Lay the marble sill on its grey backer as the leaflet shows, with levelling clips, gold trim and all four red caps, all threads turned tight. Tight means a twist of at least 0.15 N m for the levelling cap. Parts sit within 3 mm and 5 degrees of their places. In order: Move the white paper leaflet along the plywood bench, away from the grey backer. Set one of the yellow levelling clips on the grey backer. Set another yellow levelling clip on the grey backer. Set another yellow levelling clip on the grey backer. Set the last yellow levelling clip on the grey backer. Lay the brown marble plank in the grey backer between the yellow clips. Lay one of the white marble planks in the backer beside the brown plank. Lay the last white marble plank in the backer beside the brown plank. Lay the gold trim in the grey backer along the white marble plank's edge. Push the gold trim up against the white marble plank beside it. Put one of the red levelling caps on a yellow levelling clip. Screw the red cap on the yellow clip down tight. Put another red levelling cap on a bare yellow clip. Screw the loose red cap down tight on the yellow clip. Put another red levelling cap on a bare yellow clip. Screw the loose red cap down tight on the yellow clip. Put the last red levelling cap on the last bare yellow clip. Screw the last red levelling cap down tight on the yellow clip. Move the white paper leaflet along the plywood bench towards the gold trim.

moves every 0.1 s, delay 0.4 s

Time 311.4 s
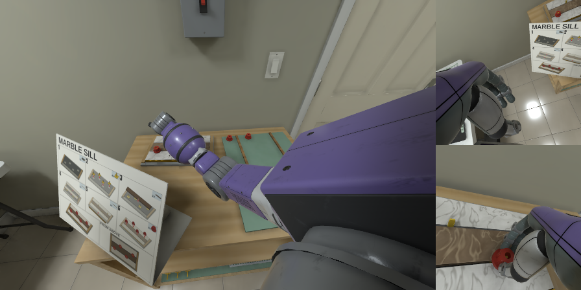C543 R462620378498600500558501581017t513530624i524562625m506562624r490542556e504581307 L363507246515591461532458415030t515476625i523431625m506431625r490460566e414491213 E451541

Rt506515496i499496499
Rt505512497i499497499
R501499501499498499500t502505499i500499500m500499500
R501498501499495499500t500499500i500501500m500501500
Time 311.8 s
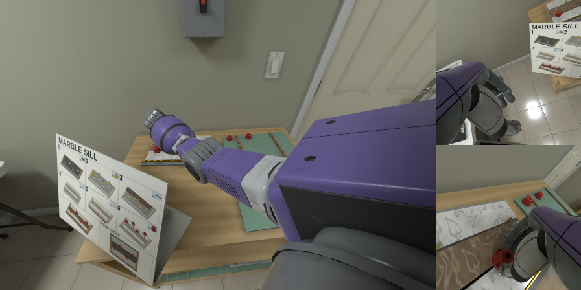C543 R462620378499600501584500554017t512530624i524562625m506562624r490543556e493569309 L363507246515591461532458415030t515476625i523431625m506431625r490460566e415490213 E451541

R500498502499483499500t500499500i500501500m500501500
R500498501499470499500t500499500i500502500m500502500
R501500499499457500500t500499500i500503500m500503500
R501500499499448500500t500496499i500506500m500506500r500499501e551536496
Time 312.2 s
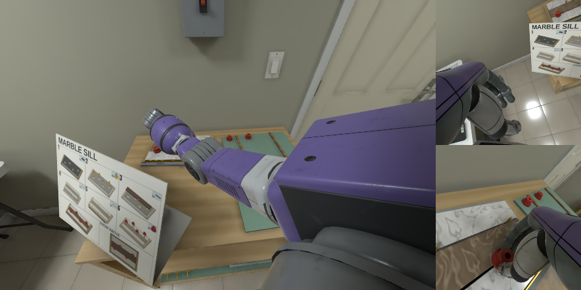C543 R462620378500600500584500554017t513530624i523562625m506562624r489543556e493569309 L363507246515591461532458415030t515476625i523431625m506431625r490460566e415490213 E451541

R501500500500445500500t501495499i500506500m500507500r500498505
R500501500500443500500t502496500
R499500499499444500500i500503501m500503501r501499505
R499500499499444500500r501499505
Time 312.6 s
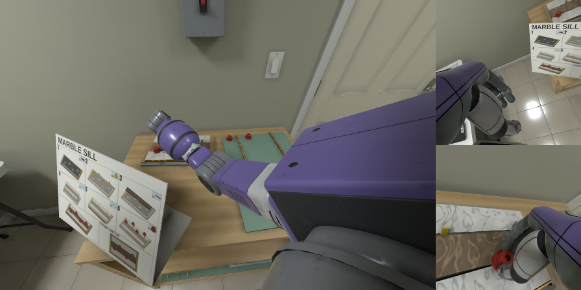C543 R462619378500600500563500578022t513526624i524564625m506564625r489543556e504581307 L363507246515591461532458415030t515476625i523431625m506431625r490460566e415490212 E451541

R500500500499443501500r501499505
R501500501499443501500
R501500501499444501500
R500500501498445501500
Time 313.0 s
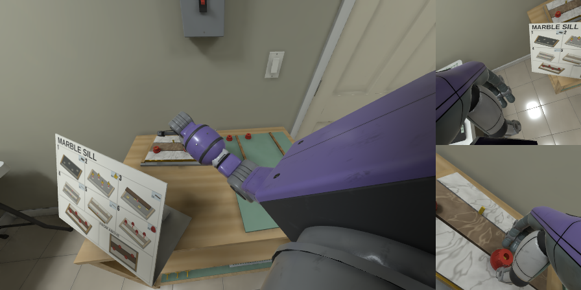C543 R462619378501600500487500599034t514522624i524570625m506571625r489541560e525589308 L363506246515591461532458415030t515476625i523431625m506431625r490460566e415490213 E451541

R500499501499448501500
R499498501499453501500
R499499500499464501500
R499498500499481501500
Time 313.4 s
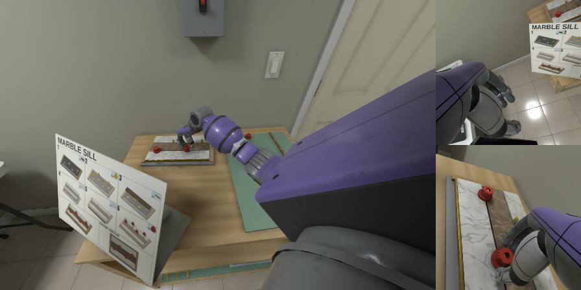C543 R462620378502600500413501549035t515522624i524572626m506572626r490540566e535582316 L363506246515591461532458415030t515476625i523431625m506431625r490460566e415490213 E451541

R501500500500494500500
R501500500
hold
R500500500t500504500i500494500m500495500
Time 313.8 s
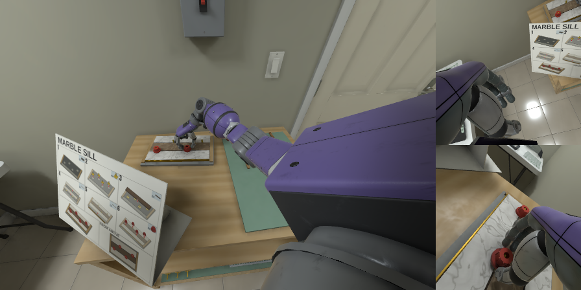C543 R462619378501600500401501484035t515522624i524572626m506572626r490540566e524569324 L363507246515591461532458415030t515476625i523431625m506431625r490460566e415490213 E451541

R500502500500501500500t500510500i500489500m500489500
R500502499500503500500t500502500i500498499m500499499
R500501499500505501500t501507499i500497499m500497499r500500499
R501501500500508500500t501511497i499494498m500495498r500500497
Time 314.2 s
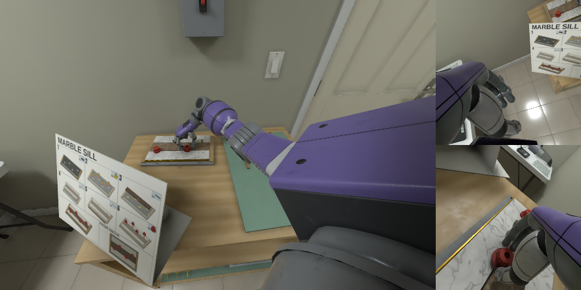C543 R462619378500600500402500478035t515522624i524572626m506572626r490540566e523567325 L363507246515591461532458415030t515476625i523431625m506431625r490460566e415490213 E451541

R501501500500513500500t501515496i499491498m500492498
R500501500500523500500t501512497r500500497
R500502500500536500500r500500497
R500502500500547500500
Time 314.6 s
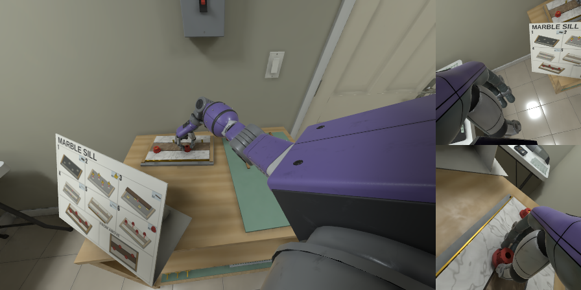C543 R462620378500600500402500482023t515527624i524566625m506566625r490540566e524569324 L363507246515591461532458415030t515476625i523431625m506431625r490460566e415490213 E451541

R500502500501552500500t502512497r500500497
R500502500501554500500r500500497e499523480
R500502501500557500500
R500502501500558500500m499495498r500501498
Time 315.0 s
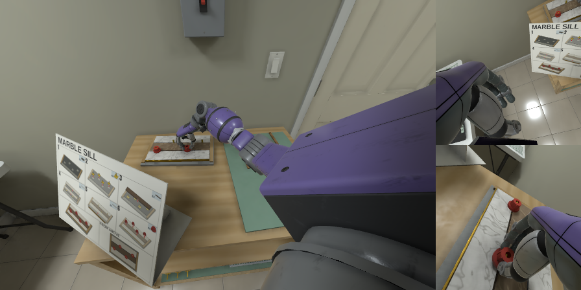C543 R462620378500600500401501516017t515531624i524563625m507563625r490540562e533577320 L363507246515591461532458415030t515476625i523431625m506431625r490460566e415490213 E451541

R500502501501560499500
R501502501500559499500
R501502501500560499500i499495499r499501499
R501501501500558499500
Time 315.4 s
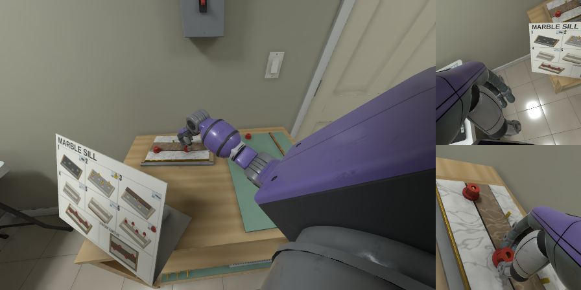C543 R462620378500600499443500582017t515531624i524563625m507563625r491540558e533586312 L363507246515591461532458415030t515476625i523431625m506431625r490460566e415490213 E451541

R501501501500552498500
R501501501500544498500t503513496m500497499r500501499
R501501500500537498500
R501501500500521499500
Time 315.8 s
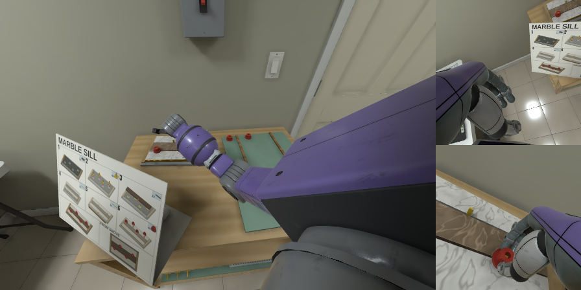C543 R462620378499600499526501597017t515530624i524562625m506562624r490541557e514587307 L363507246515591461532458415030t515476625i523431625m506431625r490460566e415490213 E451541

R501501500500507499500
hold
hold
R501499500499498499500t502510498i499497499m500498499
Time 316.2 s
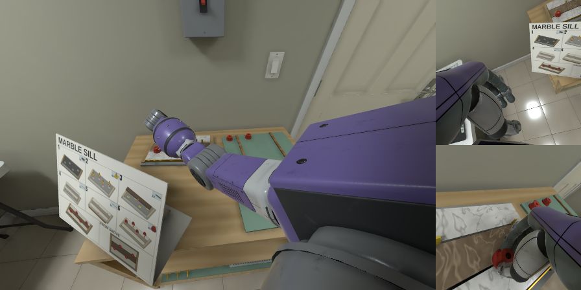C543 R462620378499600500581500559017t514530624i523562625m506562624r490543556e495572309 L363507246515591461532458415030t515476625i523431625m506431625r490460566e415490213 E451541

R501498500499494499500t501503500i500499500m500499500
R501498501499481499500t500499500i500501500m500501500
R501499500499468499500t500499500i500501500
R501500499499455500500t500499499i500502500m500503500e544539495
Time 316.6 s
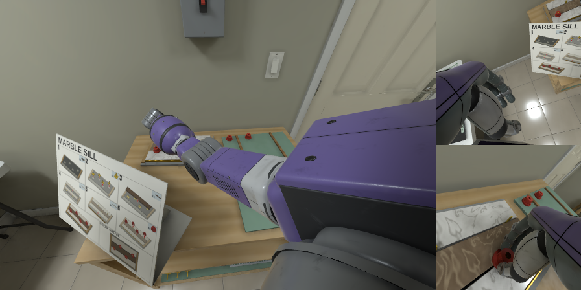C543 R462620378500600501584500554017t515530624i523562625m506562624r490543556e493569309 L363507246515591461532458415030t515476625i523431625m506431625r490460566e415490213 E451541

R501500500499447500500t500499499i500503500m500503500
R500500499499444500500t500494500i500507500m500506500r500499502
R500500499499442500500t500494500i500507500m500506500r500499505
R500500499499443500500r500498507
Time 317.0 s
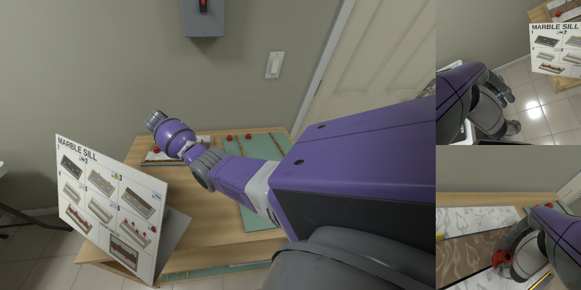C543 R462620378500600500569500573021t515527624i523563625m506563624r490543556e499578307 L363507246515591461532458415030t515476625i523431625m506431625r490460566e415490213 E451541

R500500500499443500500t500499500m500503501r500498506
R500500500499443501500r500499505
R500500500499444501500
R500500501499444501500r500500502
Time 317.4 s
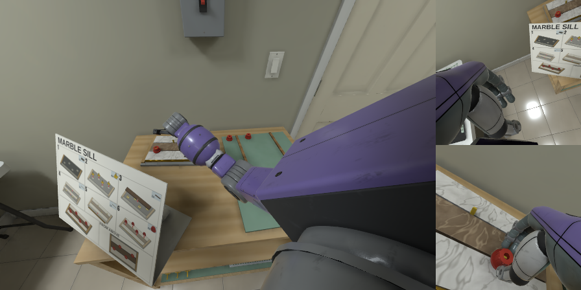C543 R462620378501600499496501600031t515523624i523569625m506569624r490542558e521588308 L363507246515591461532458415030t515476625i523431625m506431625r490460566e415490213 E451541

R500499501499445501500
R500499501499448502500
R500499501499454501500
R499499500499465501500
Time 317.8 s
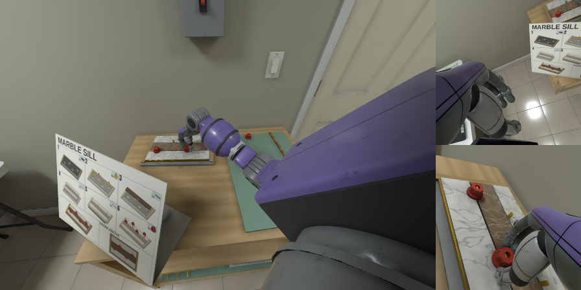C543 R462620378502600499423502564035t515521624i523571625m506572625r490540565e534584314 L363507246515591461532458415030t515476625i523431625m506431625r490460566e415490213 E451541

R499498499500481501500
hold
R501500500
hold
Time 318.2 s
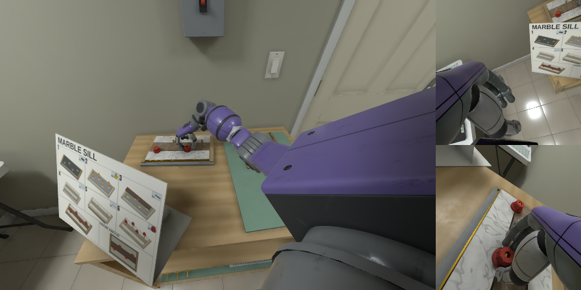C543 R462620378501600499400501495035t515522624i523571625m506572625r490540566e527572323 L363507246515591461532458415030t515476625i523431625m506431625r490460566e415490213 E451541

R500501501t500504500i500496500m500495500
R501502501500501500500t500510500i500490500m500489500
R501501500501503501500t500511500i500490500m500489500
R501500500501505501500t500503500i500499500m500499499
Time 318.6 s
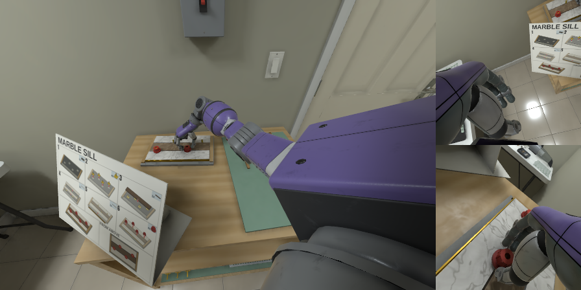C543 R462619378501600500402500478035t515522624i523571625m506572625r490540566e522567325 L363507246515591461532458415030t515476625i523431625m506431625r490460566e415490213 E451541

R501501500500509500500t501504499i499499499m500499498r500500498
R501502501500514499500t501509497i499496498m500497497r500500497
R500501501500523500500t501510497m500495498
R501501500500538500500t501510497i499493498m500494498r500500497
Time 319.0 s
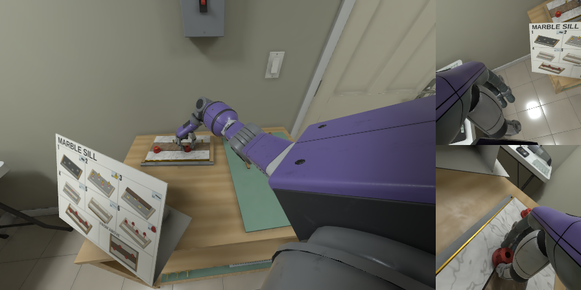C543 R462620378500600500402500479023t515528624i524566626m506565626r490540566e524568324 L363507246515591461532458415030t515476625i523431625m506431625r490460566e415490213 E451541

R501501500500548500500m500495499r500500497
R500501500500552500500i499492498
R500501500500553500500r500501497
R500501500500557500500
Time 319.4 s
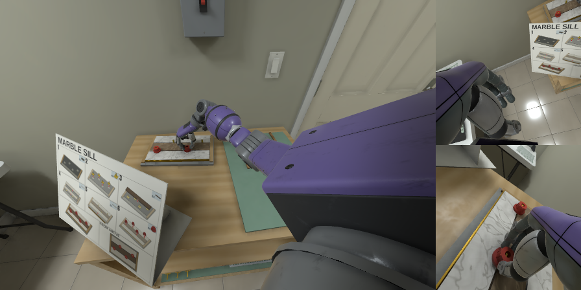C543 R462620378501600500400501496018t515532623i524565625m506564624r490540563e530574322 L363507246515591461532458415030t515476625i523431625m506431625r490460566e415490213 E451541

R500501501501559500500
R500501501501560500500t502510497r500501498
R500501501501560500500
R500501502500560499500
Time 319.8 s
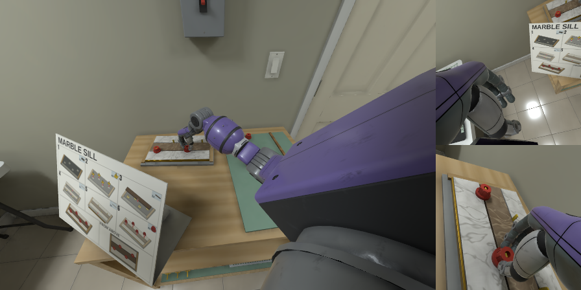C543 R462620378501600500428501569016t515532623i524564625m506562624r490540560e536584315 L363507246515591461532458415030t515476625i523431625m506431625r490460566e415490213 E451541

R501500501500557499500t502512497i499495499r500501499
R501500501500550499500
R501500501500543499500
R501500501500536499500i499497499m500499500
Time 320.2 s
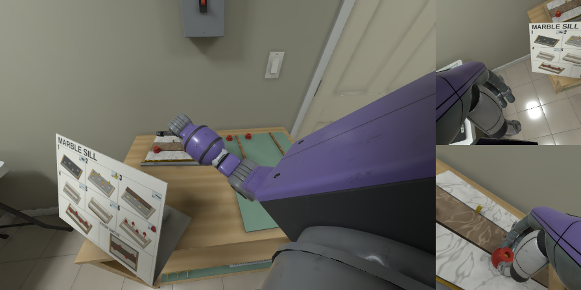C543 R462621378499600500507500600016t515531623i524563625m506561624r490542557e520588308 L363507246515591461532458415030t515476625i523431625m506431625r490460566e415490213 E451541

R501500501500520499500
R501500501500506499500t504514496m500498499
hold
Ri500496499
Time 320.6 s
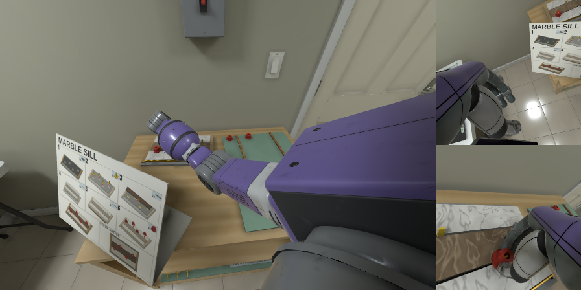C543 R462621378499600500568501573017t514530624i524562625m506561624r490543556e499576308 L363507246515591461532458415030t515476625i523431625m506431625r490460566e415490213 E451541

Rt502509498i500497499m500499499
R501499501499497499500t500502500i500499500m500499500
R501498502499492499500t500499500i500501500m500501500
R501499502499479500500t500499500i500502500m500502500
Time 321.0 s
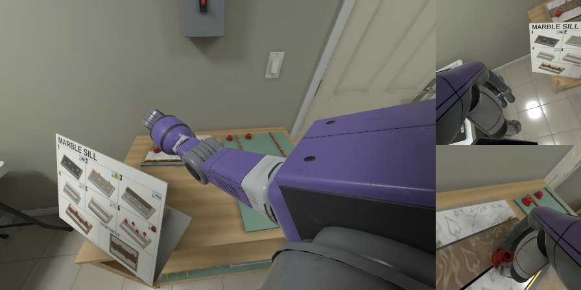C543 R462621378500600501584500554017t514530624i523563625m506561624r490543556e493570309 L363507246515591461532458415030t515476625i523431625m506431625r490460566e415490213 E451541

R501500501499465500500t500499499i500503500m500503500
R501500499499454500500t500499499i500503500m500503500
R501500499499447500500t500495499i500506500m500507500r500499502e552531498
R500501500499445500500t501495500i500506500m500507501r500499505
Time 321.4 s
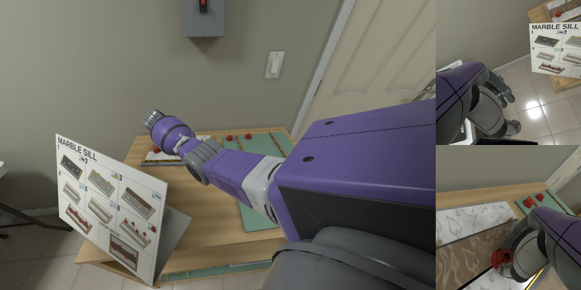C543 R462620378501600500582499558019t514528624i524563625m506561624r490543556e494571309 L363507246515591461532458415030t515476625i523431625m506431625r490460566e415490213 E451541

R500501500499443500500t501496501r500497506
R500500500499444501500t501499501m500503501r500498506
R500500500499443501500r500499505
R499500500499444501500
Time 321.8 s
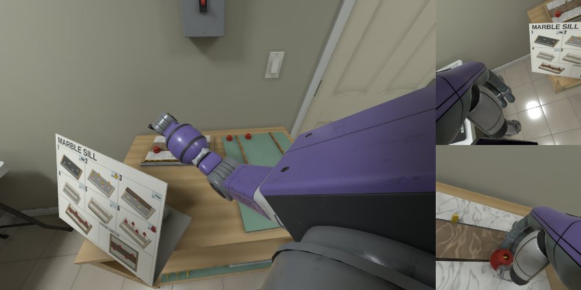C543 R462620378501600500534500594026t514525623i524567625m506566624r490543556e511586307 L363507246515591461532458415030t515476625i523431625m506431625r490460566e415490213 E451541

R500500500499444501500
R500499500499445501500
R500499501499446502500
R500499502499450502500
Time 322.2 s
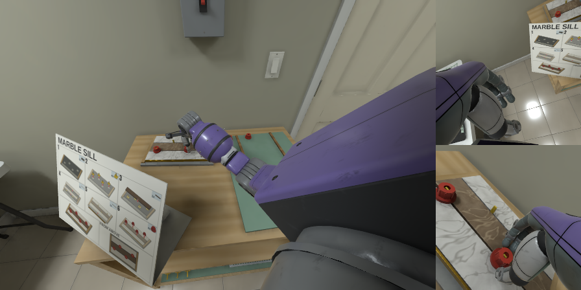C543 R462620378501600500453501588035t515521624i524571625m506572625r490540564e530588311 L363507246515591461532458415030t515476625i523431625m506431625r490460566e415490213 E451541

R500498502499453501500
R499498500499469501500
R499498499500488501500
hold
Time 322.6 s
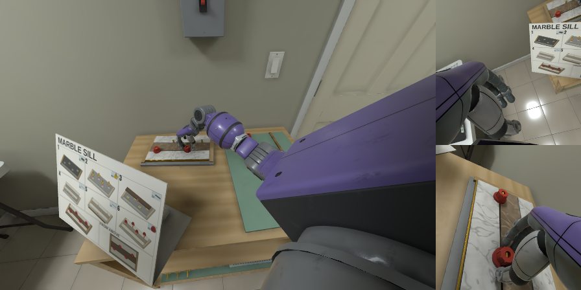C543 R462621378502600500404502527035t515522624i524571625m506572625r490540565e534578319 L363507246515591461532458415030t515476625i523431625m506431625r490460566e415490213 E451541

hold
R500501501t500502500i500499500m500498500
R500502500501502500500t500507500i500494500m500493500
R500501500501504501500t500511500i500489500m500489500
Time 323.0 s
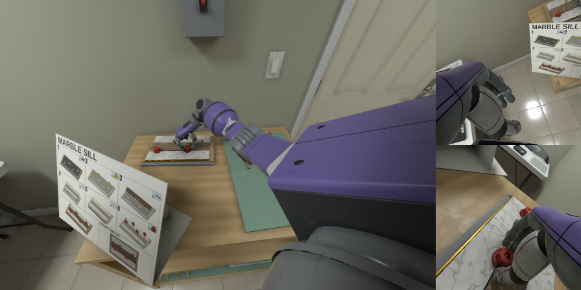C543 R462620378500600499402500481035t515522624i524571625m506572625r490540565e524568324 L363507246515591461532458415030t515476625i523431625m506431625r490460566e415490213 E451541

R501501500500507501500t500504499i500499500m500498499
R501501501500512500500t500501500i500499500m500499500
R501501500500519499500t500501499i500498499m500497499
R500501500500532500500t501507499i499494499m500494499r500500499
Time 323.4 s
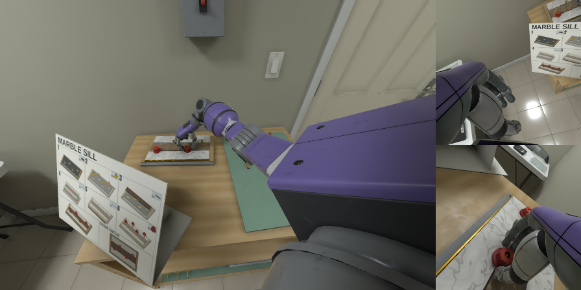C543 R462620378500600500402500482031t515524624i524570625m506569625r490540565e524569324 L363507246515591461532458415030t515476625i523431625m506431625r490460566e415490213 E451541

R500501500500545500500t501513497i499492499m500492498r500500497
R501501500500551500500t501513497i499492499m500493498
R500501500500552500500i499492498r500500497
R500501500500555500500r500500497e487522480
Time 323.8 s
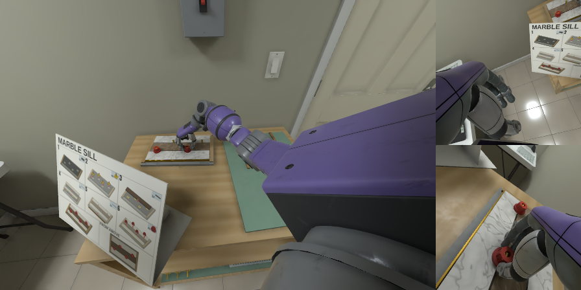C543 R462621378500600500400500496022t515529624i524567625m506566625r490540565e530574322 L363507246515591461532458415030t515476625i523431625m506431625r490460566e415490213 E451541

R500502500500558500500 Le499501499
R500501501501559500500t502512496r500501497
R500501501501558500500
R500501501500558500500t502513496r500501497
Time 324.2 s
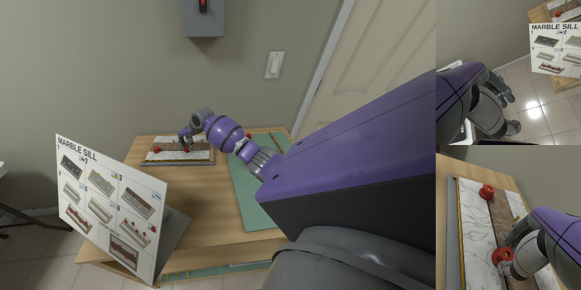C543 R462621378501600500424501565016t515532624i524564626m507562625r490540562e537583316 L363507246515591461532458415030t515476625i523431625m506431625r490460566e415490213 E451541

R500501501500559499500
R500501501500553498500
R500500501500546499500t503514496i499495499m500497499r500501499
R501500501500540499500
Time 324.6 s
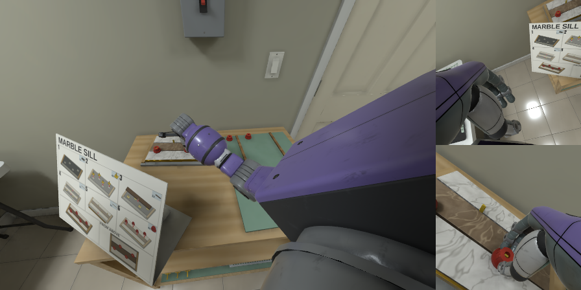C543 R462621378499600500499500600016t514531624i524563625m506561625r490541559e522588308 L363507246515591461532458415030t515476625i523431625m506431625r490460566e415490213 E451541

R501500501500526499500
hold
Rt507514496m499496498r500501499
hold
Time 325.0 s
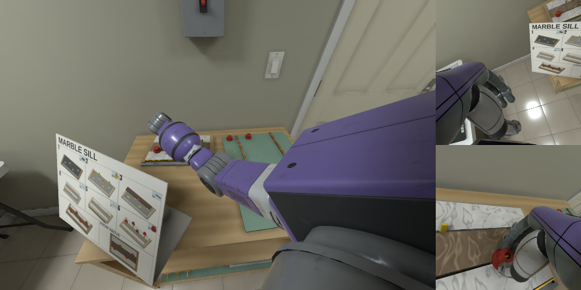C543 R462621378499600500570500572016t513530624i524562625m506561625r490542557e500578307 L363507246515591461532458415030t515476625i523431625m506431625r490460566e415490213 E451541

Rt506512497i499497499
R501500501499498500500t502505499i500499500m500499500
R501500501498494500500t499500500i500501500m501501500r500499501
R501500501499481500500t500499500i500501500m501502500
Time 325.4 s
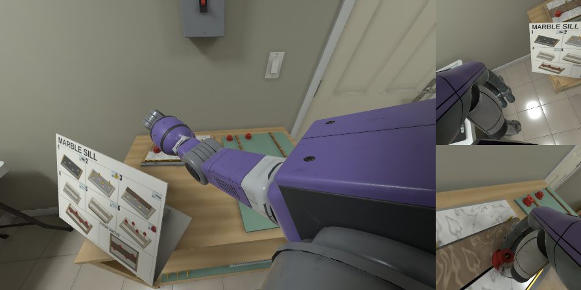C543 R462621378500600501584500554016t512530624i524561625m506561625r490543556e493570309 L363507246515591461532458415030t515476625i523431625m506431625r490460566e415490213 E451541

R501500501499467500500t500499500i500502500m501502500e533535494
R501500500499458500500t500499500i500503500m500503500
R500500499499455500500t500497499i500505500m500505500
R500501499499454500500t501496499i500506500m500506500r500499504
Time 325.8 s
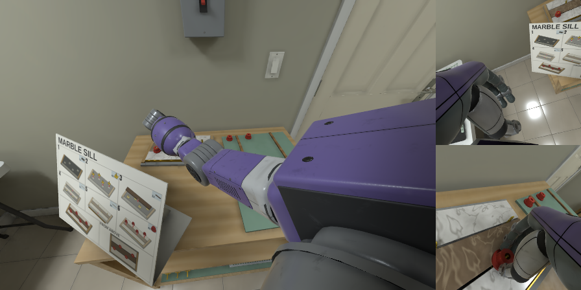C543 R462621378500600500583500556017t512529624i524562625m506561625r490543556e494571309 L363507246515591461532458415030t515476625i523431625m506431625r490460566e415490213 E451541

R500501500499456500500t502496500r500498506
R500500500500470500500t502499500r500498506
R499500499500487500500t502501501r500499505
R499500499m499501500r500500504
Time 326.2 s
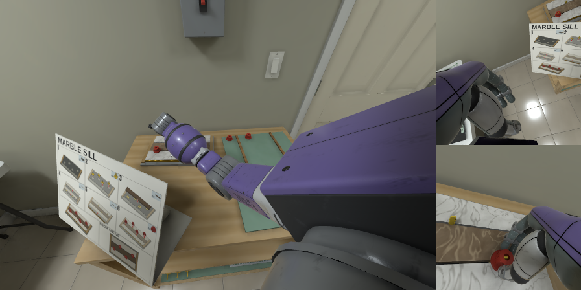C543 R462621378500600500540500592024t512525624i524565625m507565625r490542556e510585307 L363507246515591461532458415030t515476625i523431625m506431625r490460566e415490213 E451541

hold
Rt501502500i500499500m500499500
Rt500506500i500495500m500496500
hold
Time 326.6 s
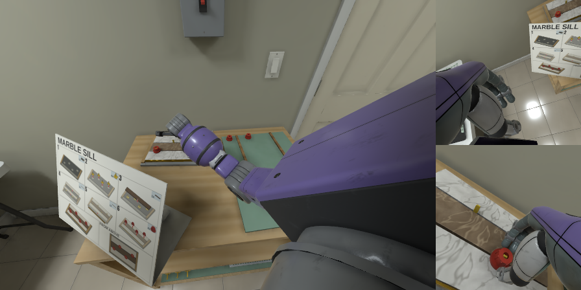C543 R462621378501600500498500600031t514523624i524569625m507569625r490540563e521589307 L363507246515591461532458415030t515476625i523431625m506431625r490460566e415490213 E451541

Rt500505500i500495500m500496500
Rt500505500i500495500m500496500
Rt500499500i500495500m500496500
Rt500499500i499500500m500496501
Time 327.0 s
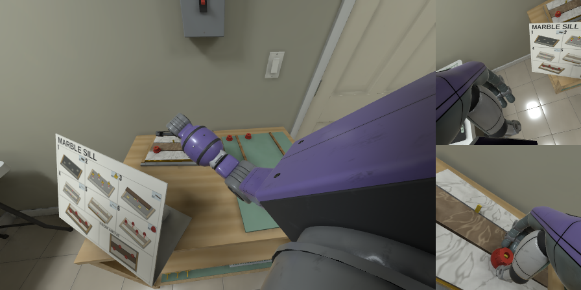C543 R462621378501600500497500600028t515525624i524568625m506568625r490540566e521589307 L363507246515591461532458415030t515476625i523431625m506431625r490460566e415490213 E451541

Rm500496500
Rm500495500
Rm500497500
Rt501510497i500494498m500496498r500500499
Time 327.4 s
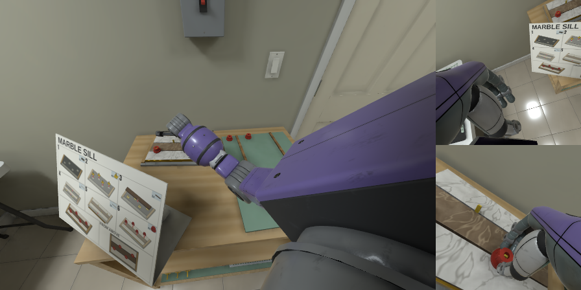C543 R462621378501600500497500600019t515529625i524563626m506563625r490540566e521589307 L363507246515591461532458415030t515476625i523431625m506431625r490460566e415490213 E451541

Rt502518495i499491497m499493496r500500497
Rt502521493i499489497m499491495
R499500500500506501500t502523492i498488496m499490495r500500497e497498501
R498501499500513501500r500500497
R498501499500517500500
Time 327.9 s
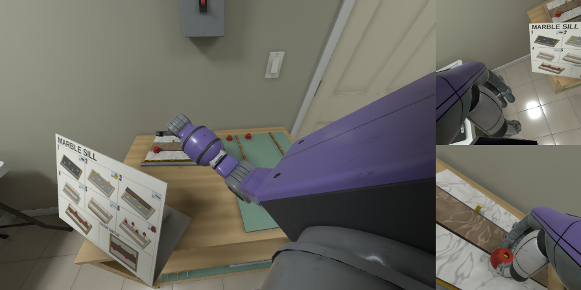C543 R462621378501600500497500600018t515529625i523563625m506560626r490540566e521589307 L363507246515591461532458415030t515476625i523431625m506431625r490460566e415490213 E451541

R499501499500518500500t505525491i498487496m500488495r500501497
R499501499500517500500t507528489i498486495m500486493r500501497
R500500500500517500500t509530487i498485494m500484492
R500501500500518500500r500501497
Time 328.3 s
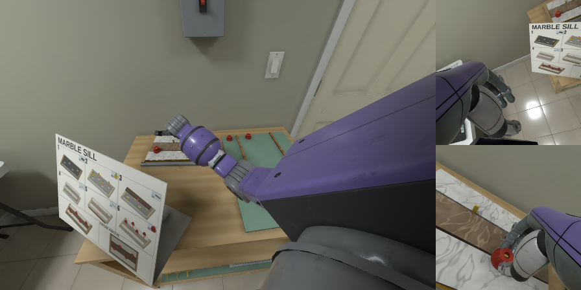C543 R462621378500600500506500600015t513531624i523562625m505559625r490540562e519588307 L363507246515591461532458415030t515476625i523431625m506431625r490460566e415490213 E451541

R499501500500518500500
R499500499499518500500t511530487i497487495r500501498
R499500499499518500500
R499501500500518500500t514530487r500501500
